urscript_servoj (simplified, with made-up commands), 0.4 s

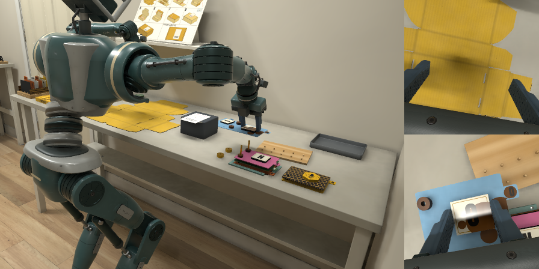R joints 46 108 -55 123 89 -54 19, 369 -453 905, 41 2 -91, 4 -100 0, 51. L joints 109 45 -87 128 -92 92 -96, 400 139 1006, 38 1 -92, 3 -100 0, 110. Torso joints 317. Base. Camera -566 -916 1251, 76 55 -35, 60 -80 5
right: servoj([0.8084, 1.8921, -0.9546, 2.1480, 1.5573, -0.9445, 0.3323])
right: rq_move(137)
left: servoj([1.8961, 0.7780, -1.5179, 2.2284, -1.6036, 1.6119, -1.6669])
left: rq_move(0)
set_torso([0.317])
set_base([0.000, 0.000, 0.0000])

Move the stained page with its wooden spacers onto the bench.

right: servoj([0.7334, 1.5281, -0.8604, 2.1308, 1.2342, -1.1196, 0.6230])
right: rq_move(158)
left: servoj([1.8960, 0.7792, -1.5175, 2.2292, -1.6032, 1.6112, -1.6672])
